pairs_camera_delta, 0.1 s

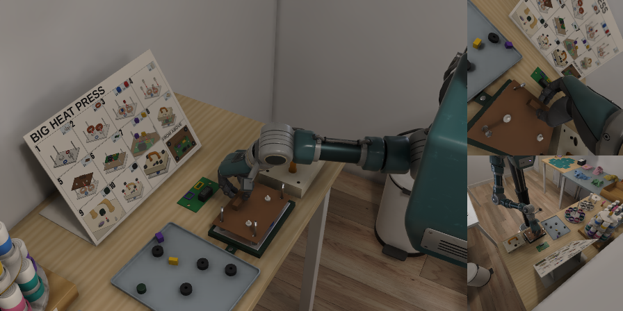R 11 87 1328, 12 66 74, -87 -28 39, 16, tips 17 29 124, 25 60 124, 9 60 125, -10 43 56, -22 42 51. Base. Camera 1024, -1 -75 -66

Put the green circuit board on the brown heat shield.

position x=-27 y=-28 z=-1 rotation rx=-1.6 ry=-0.7 rz=+2.3 grip=+15 thumb thumb_x=-1 thumb_y=-6 thumb_z=+0 index index_x=-1 index_y=+8 index_z=+1 middle middle_x=-1 middle_y=+9 middle_z=+0 ring ring_x=+0 ring_y=-2 ring_z=+5 little little_x=+0 little_y=-2 little_z=+5 | base forward=+0 left=+0 turn_left=+0.0
